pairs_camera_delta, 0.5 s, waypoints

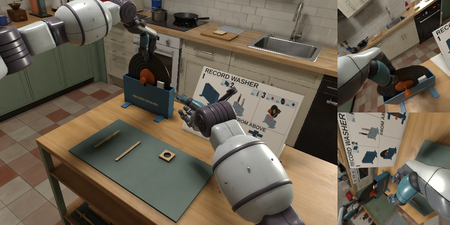R 51 -28 883, -55 -48 68, 31 64 70, 44, tips 21 26 154, 30 90 155, 6 90 154. L -93 -256 1142, -1 83 56, -58 46 -68, 0, tips 21 -48 153, 28 -64 154, 5 -64 154. Base. Camera 698, 5 -83 -55

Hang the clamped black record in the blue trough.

R: position x=+0 y=+0 z=-1 rotation rx=+0.1 ry=+0.0 rz=+0.0 grip=+1 thumb thumb_x=+0 thumb_y=+0 thumb_z=+0 index index_x=+0 index_y=+0 index_z=+0 middle middle_x=+0 middle_y=+0 middle_z=+0 | L: position x=-1 y=+5 z=+2 thumb thumb_x=+3 thumb_y=-28 thumb_z=-11 index index_x=+0 index_y=+17 index_z=-7 middle middle_x=+1 middle_y=+8 middle_z=-4 | base forward=+0 left=+0 turn_left=+0.0
